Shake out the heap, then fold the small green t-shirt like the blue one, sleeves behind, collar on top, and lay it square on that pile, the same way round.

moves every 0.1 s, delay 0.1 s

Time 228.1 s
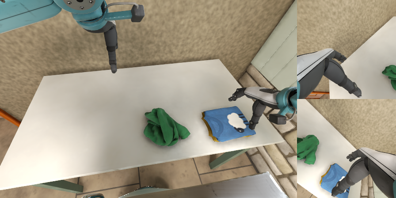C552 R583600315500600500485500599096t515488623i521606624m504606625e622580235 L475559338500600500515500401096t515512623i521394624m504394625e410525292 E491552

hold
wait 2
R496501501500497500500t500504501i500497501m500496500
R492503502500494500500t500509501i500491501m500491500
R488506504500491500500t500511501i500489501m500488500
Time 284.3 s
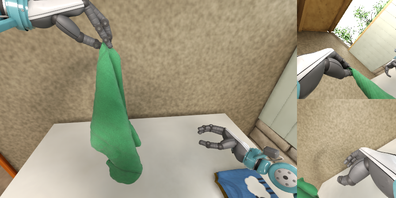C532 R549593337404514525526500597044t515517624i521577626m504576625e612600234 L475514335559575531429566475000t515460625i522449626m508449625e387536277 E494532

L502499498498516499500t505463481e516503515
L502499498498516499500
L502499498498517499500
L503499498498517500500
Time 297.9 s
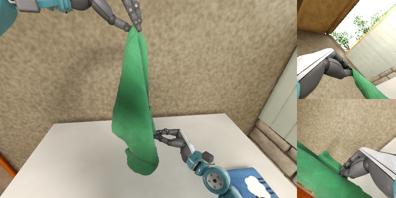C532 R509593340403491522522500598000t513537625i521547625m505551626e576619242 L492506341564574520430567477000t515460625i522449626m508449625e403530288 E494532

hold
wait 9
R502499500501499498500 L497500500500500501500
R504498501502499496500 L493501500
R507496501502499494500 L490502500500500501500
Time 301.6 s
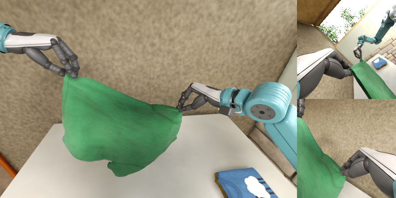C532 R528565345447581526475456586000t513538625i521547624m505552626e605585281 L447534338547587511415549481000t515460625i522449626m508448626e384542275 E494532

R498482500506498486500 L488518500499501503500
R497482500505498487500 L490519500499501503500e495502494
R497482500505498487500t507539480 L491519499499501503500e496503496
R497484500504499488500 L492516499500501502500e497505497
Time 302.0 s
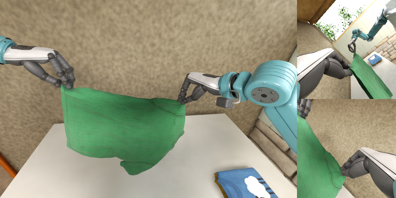C532 R528557345464588532464455582000t512538625i521547624m501550625e603576289 L442543338544589509412545482000t515460625i522449626m508448626e382544273 E494532

R497486501503499490500 L493514500500501502500
R497490501503499493500 L495510500
R498493500502499495500 L497507500499501501500
R500496499 L499504500
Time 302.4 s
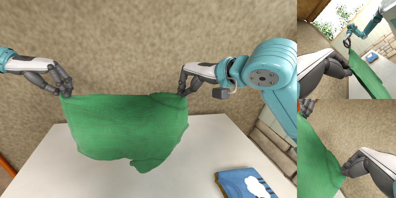C532 R527551345477590536455457579000t512538625i521547624m501550625e600568295 L439549337542591508411542483000t515460625i522449626m508448626e381547271 E494532

L500501500500500501500
hold
R500500500
hold
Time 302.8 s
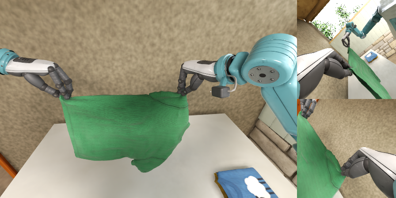C532 R527550345478591536454458578000t512538625i521547624m501550625e600567296 L439550337541591508411541483000t515460625i522449626m508448626e381547271 E494532

hold
hold
L500500500
hold
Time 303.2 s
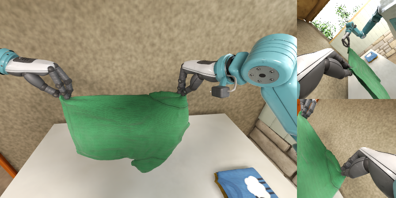C532 R527550345478591536454458578000t512538625i521547624m501550625e600567296 L439550337541591508411541483000t515460625i522449626m508448626e381547271 E494532

hold
hold
hold
hold
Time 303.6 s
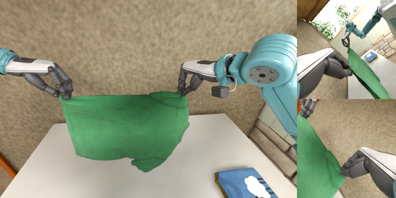C532 R527550345478591536454458578000t512538625i521547624m501550625e600567296 L439550337541591508411541483000t515460625i522449626m508448626e381547271 E494532

hold
hold
hold
hold
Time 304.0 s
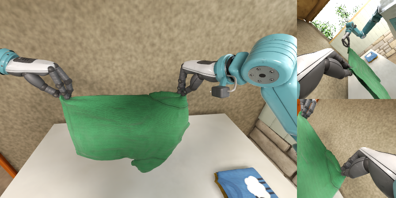C532 R527550345478591536454458578000t512538625i521547624m501550625e600567296 L439550337541591508411541483000t515460625i522449626m508448626e381547271 E494532

R501500499500498500500 L500500498
R501500496500495500500 L501501496500501500500
R502500493500491500500 L502501493
R503500491500488499500 L503502490500501501500
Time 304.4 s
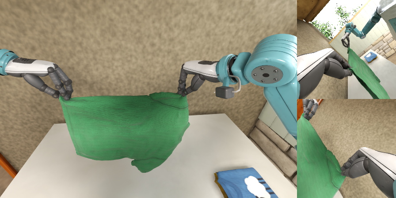C532 R527550344476591535450458576000t512538625i521547624m501550625e600567295 L439550336541591508410542484000t515460625i522449626m508448626e381547271 E494532

R504500487500486499500 L503503486500502502500
R504500484500483500500 L504504483499502502500
R505500481500482500500 L505504480499502502500
R505500479500482500500 L505504479500502502500
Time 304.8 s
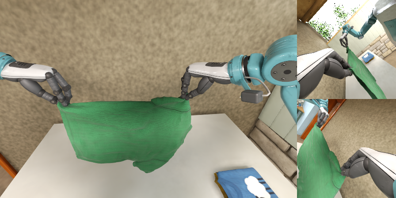C532 R528550338470591529434458562000t512539625i521547624m501550625e605569291 L441552330539592506409539486000t515460625i522449626m508448626e378548268 E494532

R505500477499482500500 L505505477500502502500
R506499477499482499500 L505506475499502501500e490500483
R506499475500481499500 L506506474499503501500e490500482
R506500474500481500500 L506506473499503502500e492499485
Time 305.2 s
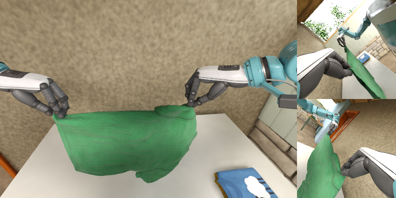C532 R530550327464591520419459542000t512539625i521546624m501550625e609570287 L443554319537593505408537488000t515460625i522449626m508448626e374549261 E494532

R506501474499482500500 L506506472499502502500
R506501472499482499500 L507506471500502502500
R507500466499482498500 L508506466500504502500
R509500460500482498500 L509506460500506503500
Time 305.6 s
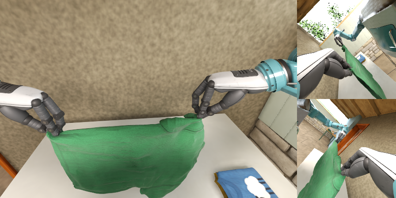C532 R533550315460591509411459519000t512539625i521546624m501550625e611572284 L446557307534594504406534492000t515460625i522449626m508448626e371549254 E494532

R510501454500482499500 L510506453499507504500
R510501451499481499500 L511506450499507504500
R510502453499481498500e501506495 L511508452500506503500
R509502459500482498500 L509510458500506503500
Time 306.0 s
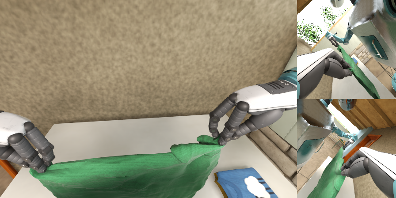C532 R537551294461592498408461494000t512539625i521546624m501550625e614573280 L450560286529596501404529501000t515460625i522449626m508448626e367548244 E494532

R506503471500483498500 L506512470499506503500
R503507483499486497500 L504516483499505503500
R501519494499492497500 L501527494
R500532500500497496500 L500537500
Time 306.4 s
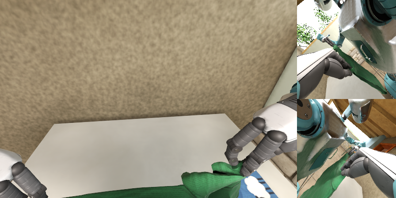C532 R539553283465593490411464474000t512539625i521546624m501550625e613576280 L452566275524597499403524508000t515460625i522449626m508448626e366547238 E494532

R499539503501499496500 L500540502
R499539505501500497500 L499539503
R499532505501500498500 L499532504
R500523504501500498500 L499523503
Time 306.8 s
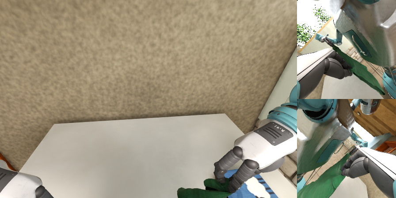C532 R539570284469595490410468472000t512539625i521546624m501550625e612584273 L452583276525597498403525508000t515460625i522449626m508448626e365550235 E494532

R500512503 L500512502
hold
L500500500
hold
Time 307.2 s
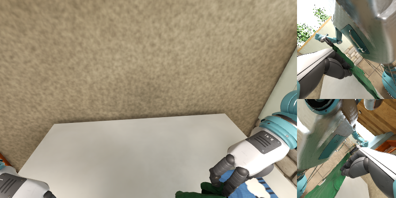C532 R539574285470595491409469472000t512539625i521546624m501550625e612588270 L452588277525597498403525508000t515460625i522449626m508448626e365552235 E494532

hold
R501501500 L499501500
R501507500e499508501 L499507500e500503501
R500515500e499517503 L500515500e499512502
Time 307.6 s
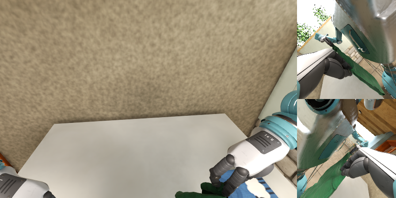C532 R539575285470595491409469472000t512539625i521546624m501550625e612587270 L452588277525597498403525508000t515460625i522449626m508448626e365551235 E494532

R500522501e500522502 L500522501e499520502
R500526501e501524499 L500527501e499522502
R500525500e501524499 L500525500e499521502
R500522500e501522501 L499522500e499520502
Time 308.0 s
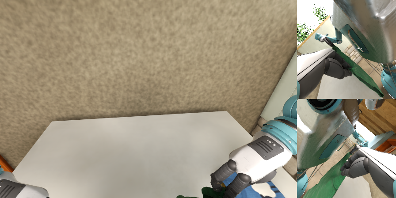C532 R539576283470595491409469472000t512539625i521546624m501550625e612587267 L453590274525597498403525508000t515460625i522449626m508448626e365550233 E494532

R500519500e501520503 L499519500e499519502
R500520500e501520503 L500520500e499519502
R501520500e501521503 L500520500e499519502
R501518500e501520505 L500518500e499519502
